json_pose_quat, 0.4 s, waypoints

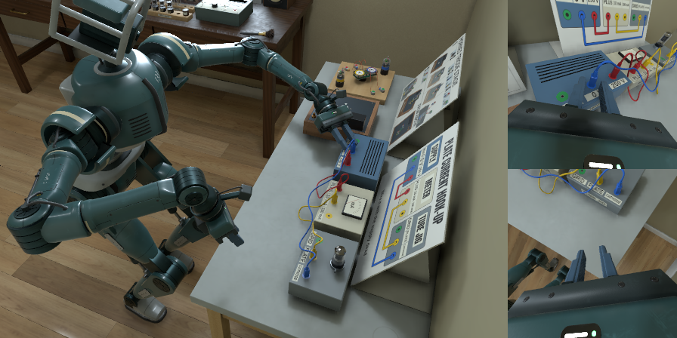R 510 -265 172, 29 27 -92, 68 -73 0, 26. L 662 240 97, 73 -56 -40, -61 -79 -1, 26. Base. Camera 796 -803 964, -29 66 -69, 92 39 -2
{"right": {"position": [0.510, -0.265, 0.172], "rotation": [0.072, -0.911, -0.359, -0.189], "gripper": 0.026}, "left": {"position": [0.662, 0.240, 0.097], "rotation": [0.175, 0.790, -0.272, 0.521], "gripper": 0.026}, "base": [0.000, 0.000, 0.000]}

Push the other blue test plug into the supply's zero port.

{"left": {"position": [0.564, 0.282, 0.150], "rotation": [0.124, 0.871, -0.324, 0.347]}}
